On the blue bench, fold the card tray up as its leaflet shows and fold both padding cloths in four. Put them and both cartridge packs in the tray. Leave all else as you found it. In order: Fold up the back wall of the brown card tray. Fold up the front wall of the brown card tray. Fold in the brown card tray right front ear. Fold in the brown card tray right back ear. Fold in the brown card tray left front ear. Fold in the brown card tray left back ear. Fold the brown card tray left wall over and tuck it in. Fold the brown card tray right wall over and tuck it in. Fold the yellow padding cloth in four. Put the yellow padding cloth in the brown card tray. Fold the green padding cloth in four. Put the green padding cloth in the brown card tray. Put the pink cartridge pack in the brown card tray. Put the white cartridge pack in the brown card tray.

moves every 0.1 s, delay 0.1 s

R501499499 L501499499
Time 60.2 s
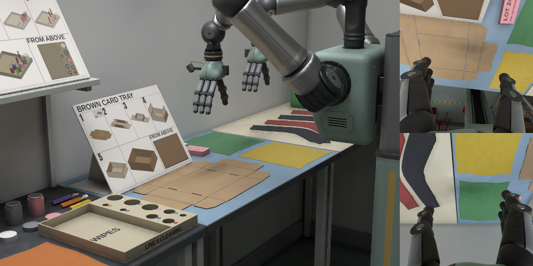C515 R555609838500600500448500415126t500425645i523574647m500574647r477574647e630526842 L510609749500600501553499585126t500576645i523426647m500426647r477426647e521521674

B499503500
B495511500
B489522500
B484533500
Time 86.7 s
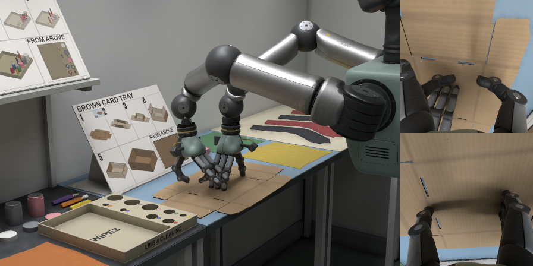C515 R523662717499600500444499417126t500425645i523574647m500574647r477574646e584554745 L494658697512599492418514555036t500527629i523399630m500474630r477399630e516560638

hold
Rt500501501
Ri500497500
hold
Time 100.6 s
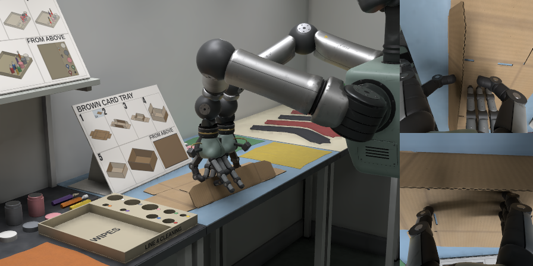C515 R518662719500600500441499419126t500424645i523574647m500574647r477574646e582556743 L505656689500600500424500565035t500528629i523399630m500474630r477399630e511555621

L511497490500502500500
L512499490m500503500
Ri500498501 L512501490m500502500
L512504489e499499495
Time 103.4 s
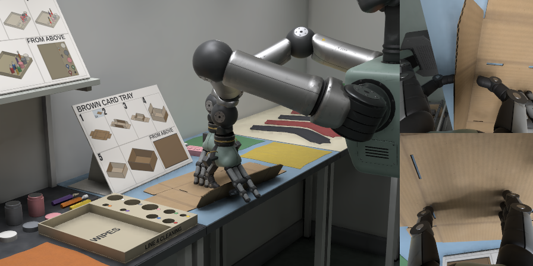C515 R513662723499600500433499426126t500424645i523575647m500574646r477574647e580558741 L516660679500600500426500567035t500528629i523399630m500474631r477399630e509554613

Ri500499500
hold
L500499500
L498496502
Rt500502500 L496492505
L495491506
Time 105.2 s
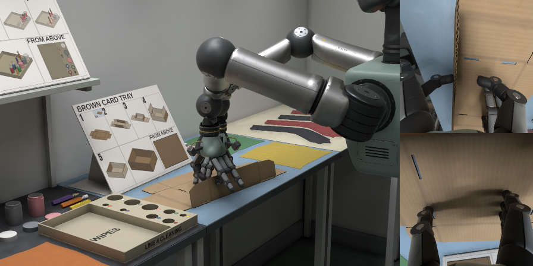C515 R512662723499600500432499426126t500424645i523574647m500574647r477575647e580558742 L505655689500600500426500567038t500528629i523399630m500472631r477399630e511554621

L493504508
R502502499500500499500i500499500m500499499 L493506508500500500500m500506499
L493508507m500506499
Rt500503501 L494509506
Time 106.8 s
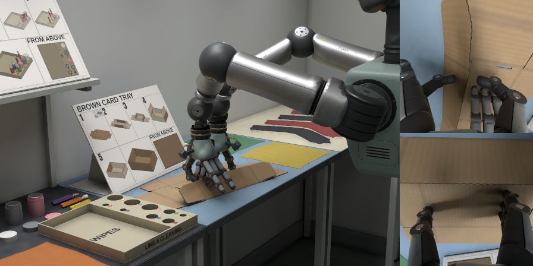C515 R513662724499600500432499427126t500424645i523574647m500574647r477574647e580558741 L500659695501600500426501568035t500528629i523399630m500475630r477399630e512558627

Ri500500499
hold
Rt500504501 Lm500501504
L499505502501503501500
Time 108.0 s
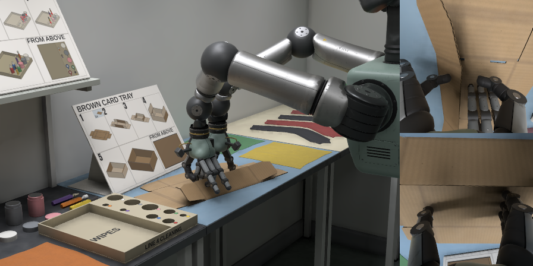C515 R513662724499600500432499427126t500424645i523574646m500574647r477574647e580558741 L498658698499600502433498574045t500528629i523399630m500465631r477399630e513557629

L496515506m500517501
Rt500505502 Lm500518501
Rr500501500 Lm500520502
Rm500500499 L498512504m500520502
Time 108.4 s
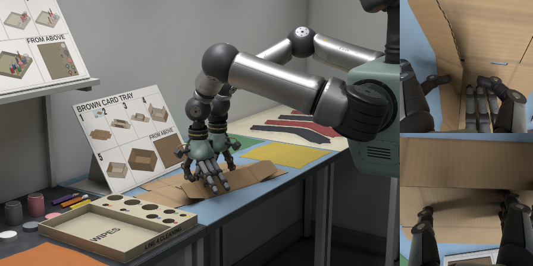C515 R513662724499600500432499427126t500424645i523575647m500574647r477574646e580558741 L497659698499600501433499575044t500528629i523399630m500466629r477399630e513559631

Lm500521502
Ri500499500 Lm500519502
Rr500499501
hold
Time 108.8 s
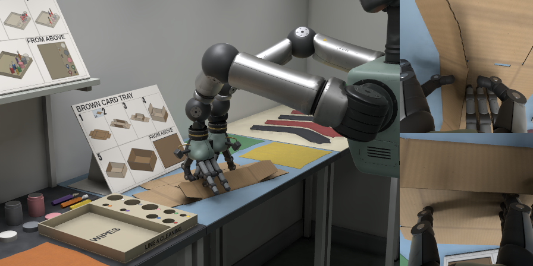C515 R513662724499600500432500427126t500424645i523575647m500574646r477575646e580558741 L497660698499600502434498575035t500528629i523399630m500474629r477399630e513559631

Rt500506502m500500501 Lm500513503
Lm500511504
Ri500498500 L498510503501500501500m500510505
Lm500509505e500504504
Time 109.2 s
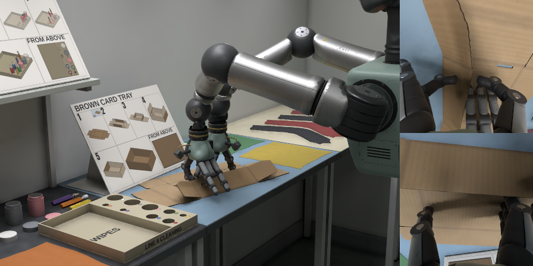C515 R513662724499600500432500427126t500424645i523575646m500574646r477575647e580558741 L497660698499600502434498575032t500528629i523399630m500478628r477399630e513559630

Rr500498500 Lm500508506
Ri500498501 Lm500507506
R501505498 Lm500506506
L498511504m500505506
Lm500504507e496515501
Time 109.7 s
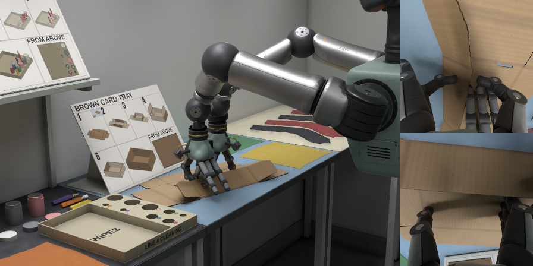C515 R513662724499600500432500427126t500424645i523574646m500574647r477574646e579558741 L497660699499600502434498575032t500528629i523399630m500477629r477399630e513558630

Lm500504507e494520499
Ri500498501 L499508503500502501500m500503507
L501502503499505500500
L503498501498505499500m500502506
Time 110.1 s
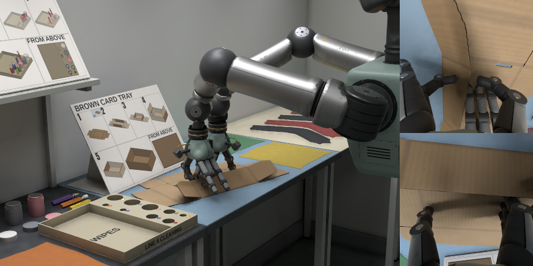C515 R512662724499600500432500427126t500424645i523574646m500574647r477574646e580558741 L497659699499600502435498576033t500528629i523399630m500476630r477399630e512561630

L505495498499504499500
Rt500506502 L507494495m500501501
L508494492m500500499
L509494490m500499498
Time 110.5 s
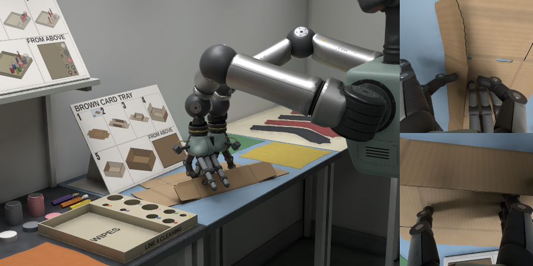C515 R512662724500600500432499427126t500424645i523574646m500574647r477574646e580558741 L498657698501600500439500580033t500527629i523399630m500477636r477399630e512559630

L509495489m500499497
L509498488m500499497
L508500488m500499497
Ri500498502r500498501 L508502489m500499497
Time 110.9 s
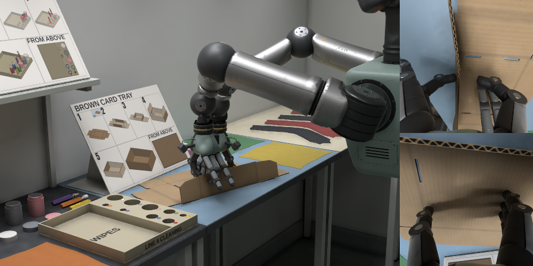C515 R512662724499600500432499427126t500424645i523574646m500574647r477574646e580558741 L502655694500600500439500579035t500527629i523399630m500475633r477399630e511557624

Rt500506503 L509504489
Rm500499500 L509505489
Ri500497501 L508506489m500499500
L506504493
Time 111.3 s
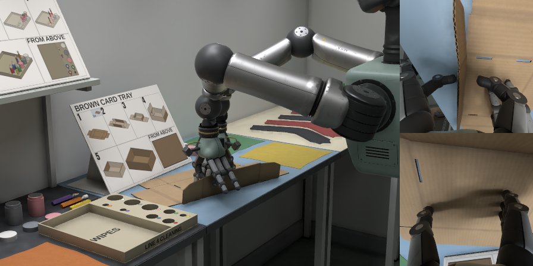C515 R512662724499600499432499427126t500424645i523574647m500574647r477574647e580558741 L506656689500600500439500579035t500528629i523399630m500474630r477399630e509557620

Rr500498500 L502502497
Ri500498500
hold
L501499500
L501492500
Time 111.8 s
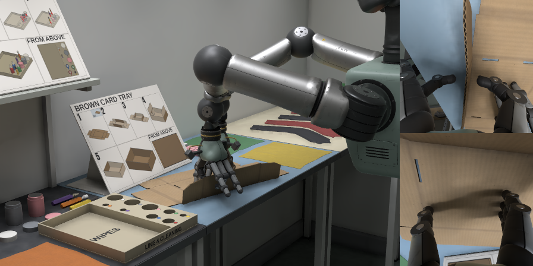C515 R512662724500600500432499427126t500424645i523574647m500574646r477574646e580558741 L507657687500600500439500579036t500528629i523399630m500474630r477399630e509558618

L501482500
Rm500500501 L500476500
Rr500499501 L500475500
L500478500e508481502
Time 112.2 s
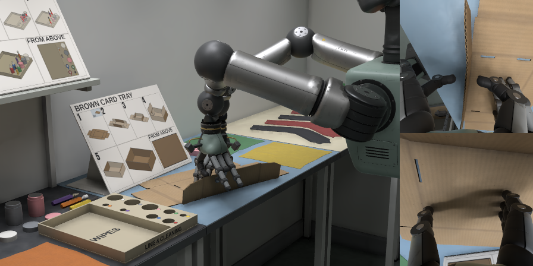C515 R512662724500600500432500427126t500424645i523574647m500574647r477574646e580558741 L507651687500600500439500579036t500528629i523399630m500474630r477399630e510554617

L499481502499499500500e509480505
R504505497500498500500r500498501 L497486505499498500500
R507505495t500506502m500500499 L493493509499496499500
R510505493500497499500 L491498511498495498500
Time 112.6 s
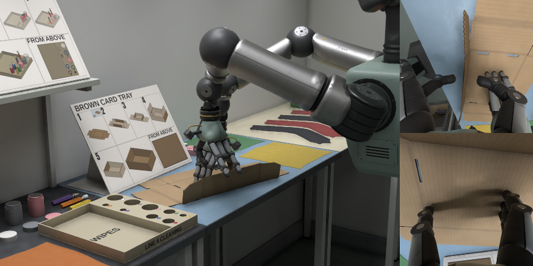C515 R513662724499600500433499426126t500425645i523574646m500574647r477574647e580558741 L506643688500600500438501579036t500528629i523399630m500474630r477399630e513547618

R512505492500496499500 L491500512498495498500
R513505492500495500500 L491500513498495498500
R514505491500496500500m500498501 L491499512498495499500
R514505491500496499500 L491500512498494499500e508503521
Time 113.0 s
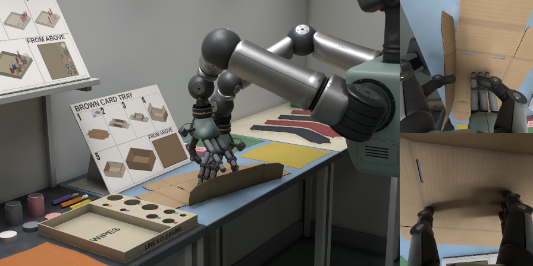C515 R516662721499600500436500423126t500425645i523575646m500575646r477574646e581556743 L502642693504600497432505574036t500528629i523399630m500474630r477399630e514549626

R514505491499496499500 L491501511499494498500e510500522
R514505492499496499500t500504501 L491500512499495498500e511501523
R514505492500496499500m500497501 L491499512498495499500e510506524
R514505492500495500500t500503502i500496502 L491500511498495499500
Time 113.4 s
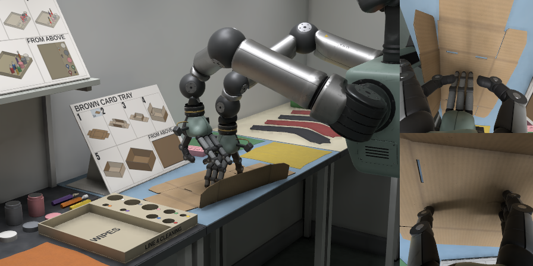C515 R521662718499600500440500420126t500425645i523575646m500575646r477574646e583555744 L497643699507600495427509567036t500528629i523399630m500474630r477399630e518549634

R514505491500495500500t500503502 L491501511498495498500
R514505491500496499500r500498502 L491503510498495498500
R514506492500496499500m500497501 L493505509499495499500
R514506492500496499500r500498501 L495507507
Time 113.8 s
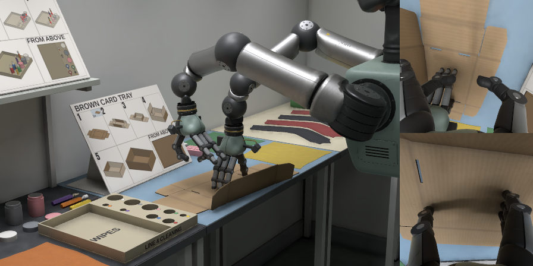C515 R525662715499600500445499416126t500425645i523574647m500574646r477574647e585554746 L493643704511599492422513561036t500528629i523399630m500474630r477399630e523554645

R515506491500496499500 L497509504500498500500
R515506491500496499500t500503501 L499513502
R515506491500495498500m500498502e500499499 L499515501
R514506491500495498500r500499500 L500516500
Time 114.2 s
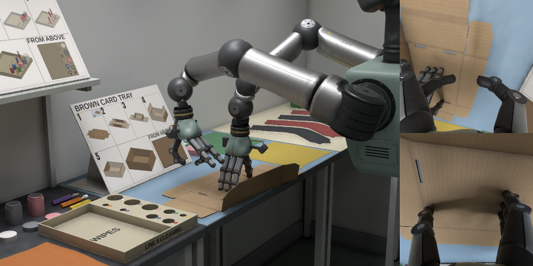C515 R530662712498600500449499414126t500425645i523574647m500574646r477573647e586553747 L491648706512599492420514558036t500528629i523399630m500474630r477399630e524558650

R514506491500496499500 L500516499
R515506491500496499500m500498501 L501516499
R515506492500495499500r500499500 L501516500
R511506494 L500511500
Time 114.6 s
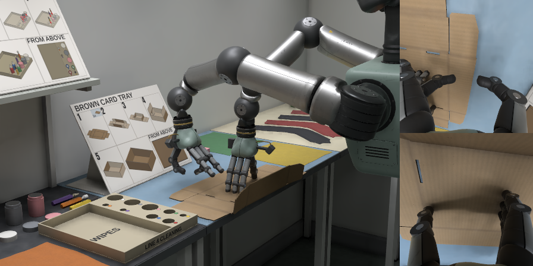C515 R534662708499600500454499411126t500424645i523574647m500574647r477574647e587551747 L491655706512599492420514558036t500528629i523399630m500474630r477399630e523563650

Rm500498500
Ri500497501 L501500499
R505506498
Rm500499500
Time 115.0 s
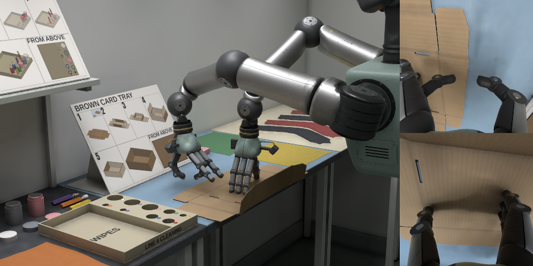C515 R536662707498600500456499410126t500424645i523574647m500573647r477573647e587551748 L490658707511599492420514558036t500528629i523399630m500474630r477399630e523565651

hold
hold
Ri500497501r500499500 L501498498
Rr500500499
Rr500501500
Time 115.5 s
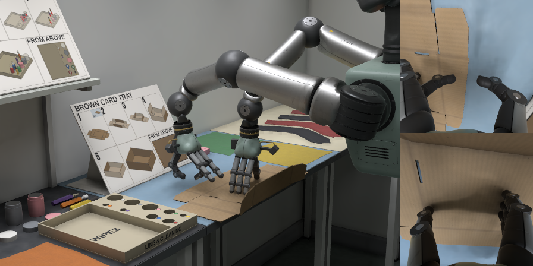C515 R536662707499600500456499410126t500424645i523574647m500574646r477573647e587551748 L491658706511599492420514558036t500528629i523399630m500474630r477399630e523565650

Rr500500501
Ri500497501r500500501
R504505498m500499501
R503501498 L502500498498500498500
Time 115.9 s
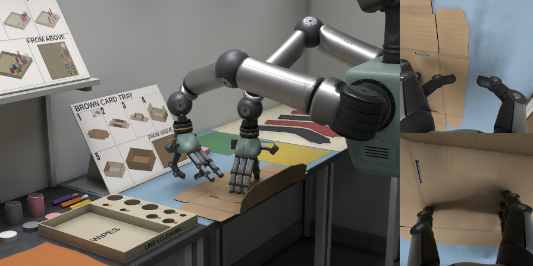C515 R536662707499600500456499410126t500424645i523574646m500574646r477574647e587551748 L490658706511599492420514558036t500528629i523399630m500474630r477399630e523565650

R503498499 L502499498497500497500
R502495500 L502499499497500497500
R503492499501500500500 L503499498498500496500
R506494495501503502500t500499500i500501500m500501500 L504499498498500496500
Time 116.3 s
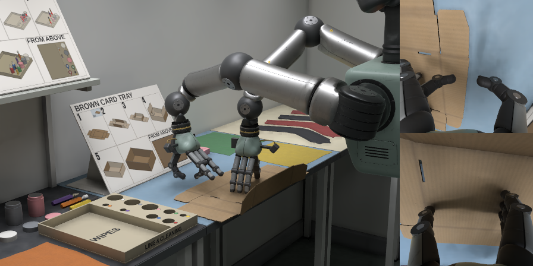C515 R537661707499600500457499410126t500427646i523572647m500573647r477574647e588550748 L491658706516598488421520558036t500528629i523399630m500474630r477399630e526567655

R510497492501507503500t500498499i500502499 L504498498498500497500
R514498492502509503500
R515499491502509504500t500498499
R514499490502509504500i500501500e501496499 L502500497
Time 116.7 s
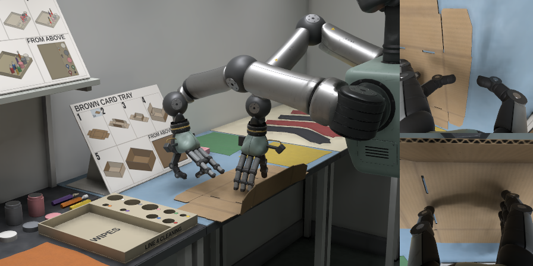C515 R541659705495600502448499415126t500425645i523573647m500574647r477574647e589549749 L492657706520597486422524557036t500528629i523399630m500474630r477399630e529569659

R515499490502509503500 L502500497500500499500
R515499489502509504500 L502499498
R514500490502509504500 L503500499
R514500491502509504500 L503500498
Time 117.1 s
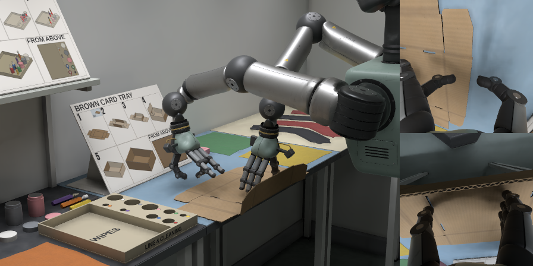C515 R547659700490599506436498423126t500424645i523574647m500574647r477574647e589548748 L492657706521597486422525557036t500528629i523399630m500474630r477399630e529570659

R512501492502508503500 L503499497
R507503494 L503499498500500499500
R503504497
hold
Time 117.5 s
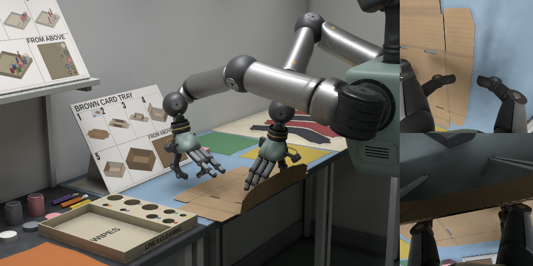C515 R551660698487599510430498429126t500424645i523574647m500574647r477574647e588548746 L493657705521597486422526557036t500528629i523399630m500474630r477399630e529569659

hold
hold
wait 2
L502499498
L502499497
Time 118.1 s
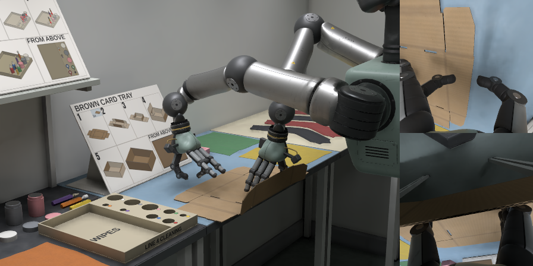C515 R551661698487599509430498429126t500424645i523574647m500574647r477574647e587548746 L493657706522597486422526557036t500528629i523399630m500474630r477399630e529570659

hold
hold
hold
R502500499 L503500498 B501500500
R503500498 L505500497 B503500500
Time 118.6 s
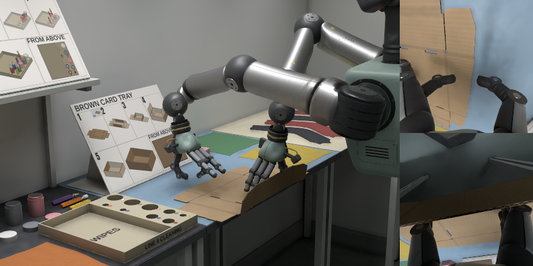C515 R551661698487599509430498429126t500424645i523574647m500574647r477574647e587548746 L493657705522597486422526557036t500528629i523399630m500474630r477399630e529569659

R505499496 L506500495 B505500500
R507499495 L507500494 B507500500
R509500494 L509499493 B509500500
R510500494 L511499492 B511500500
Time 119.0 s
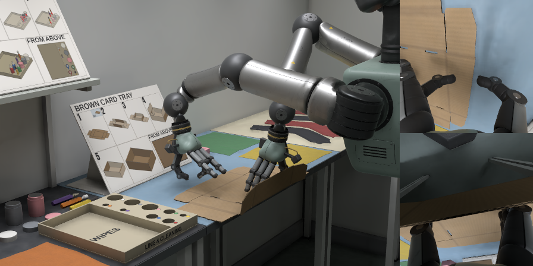C515 R551661698487599509430498429126t500424645i523574647m500574647r477574647e586548746 L493658705521597486422526557036t500528629i523399630m500474630r477399630e525567657

R511500493 L512500492 B513500500
R512500492 L513500492 B514500500
R513499491e498497496 L514499491 B514500500
R515499491e498497495 L514498490 B515500500
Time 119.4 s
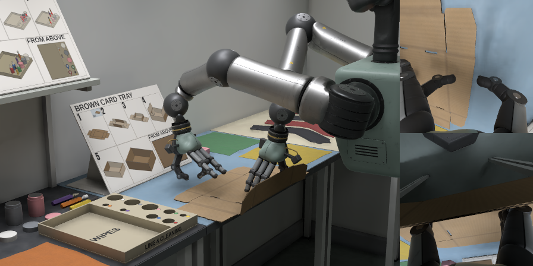C515 R551661698487599509430498429126t500424645i523574647m500574647r477574647e580548748 L493658705521597486422526557036t500528629i523399630m500474630r477399630e516564653

R514499491e498499496 L515499490 B515500500
R513500491e497500496 L514500491 B515500500
R513500492e497500496 L513499491 B515500500
R513499492e497500496 L513499492 B514500500
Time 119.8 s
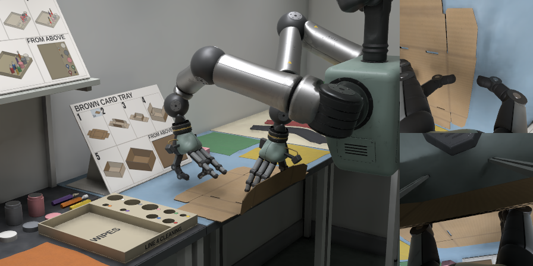C515 R552661697487599509430498429126t500424645i523574647m500574647r477574647e573547749 L494658705521597486422525557036t500528629i523399630m500474630r477399630e506562649

R512499493e498500497 L512499493 B513500500
R510499494e498500497 L511499493 B511500500
R509499494e498500497 L509499494 B509500500
R507500496e498501498 L507499495 B507500500
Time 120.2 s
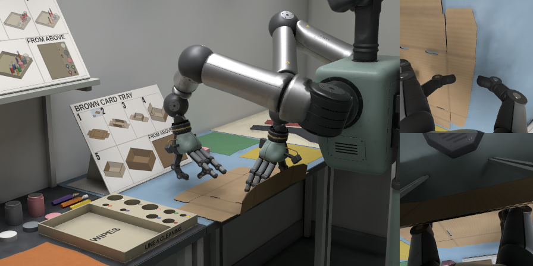C515 R551661698487599509430498429126t500424645i523574647m500574647r477574647e567546750 L493657705521597486422525557036t500528629i523399630m500474630r477399630e498561647

R506500497e499501500 L505499496 B505500500
Re500501501 L503499499 B503500500
hold
hold
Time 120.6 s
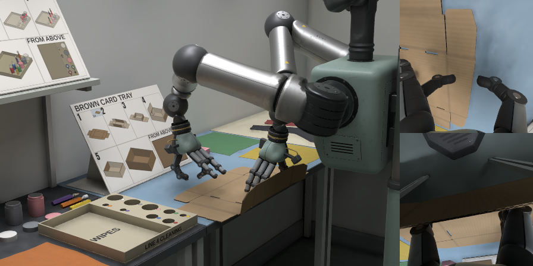C515 R551661698487599509430498429126t500424645i523574647m500574647r477574647e565546750 L493658705522597486422526557036t500528629i523399630m500474630r477399630e496561647

L502499499
hold
hold
hold
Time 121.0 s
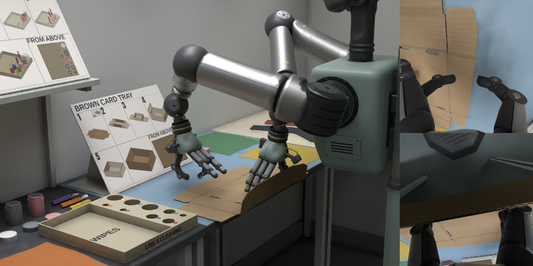C515 R551661698487599509430498429126t500424645i523574647m500574647r477574647e565546750 L493657705522597486422526557036t500528629i523399630m500474630r477399630e496561647

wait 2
Re498500501 Le500499503
R501500500e495499500 L501500499e500498503
Re494499499 Le499497504
Re494499499 Le499497504
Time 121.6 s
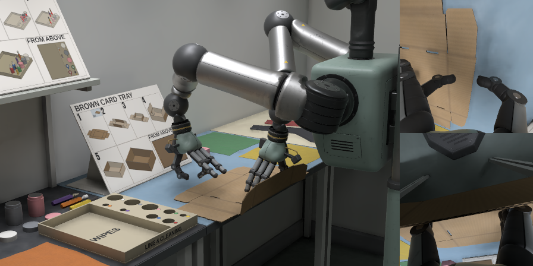C515 R552661698487599510430498429126t500424645i523574647m500574647r477574647e564546749 L493657705522597486422526557036t500528629i523399630m500474630r477399630e495560647

Re494499499 L501500500e500496504
Re493498499 Le500495504
R501500499e493498499 Le499495505
Re493498499 Le500494505
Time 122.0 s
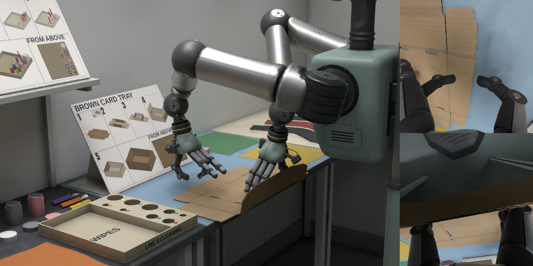C515 R551661698487599510430498429126t500424645i523574647m500574647r477574647e561545749 L493658705522597486422526557036t500528629i523399630m500474630r477399630e495557648

Re493498499 Le500494505
Re494497499 Le500494505
R501500500e494498499 Le500495505
Re495498499 Le501495505
